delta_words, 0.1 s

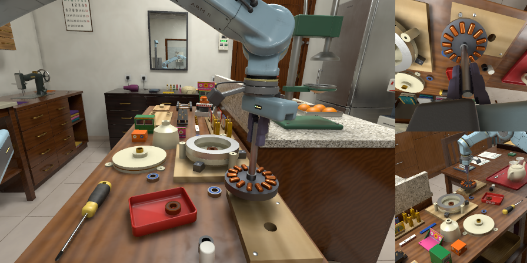R 121 142 412, -1 100 1, 45 1 -89, 14. Base. Camera 312, 1 31 95, 100 -2 0

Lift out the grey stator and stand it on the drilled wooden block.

R right 8 near 30 tipaway 0 close 14 B500500500
